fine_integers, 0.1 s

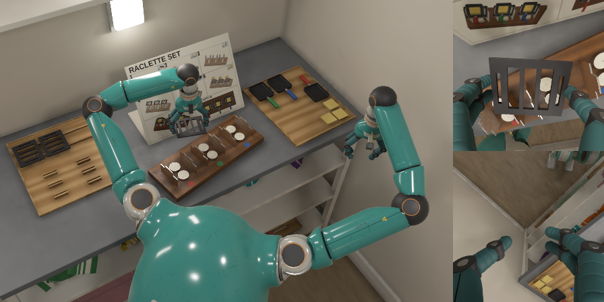R 468 -333 254, 1 0 -100, -14 99 0, 46, tips 0 -32 145, 12 31 146, -12 31 147. L 485 248 131, 0 0 -100, 57 -82 0, 98, tips 0 59 146, 12 -56 147, -12 -56 147. Base. Camera -629 -235 1431, 62 19 -76, 34 -94 4
46782,-33298,25381,-2273,31278,48,4625,0,-3214,14520,1152,3101,14633,-1151,3142,14667,48487,24795,13063,29967,9321,13,9822,0,5926,14599,1152,-5606,14674,-1151,-5605,14666,0,0,0

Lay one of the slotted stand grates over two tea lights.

46770,-33309,25386,-2272,31275,65,4659,0,-3175,14533,1152,3109,14627,-1151,3097,14659,51295,20185,13080,29123,11574,63,8322,0,3738,14645,1152,-3870,14706,-1151,-3971,14704,4,5,-2
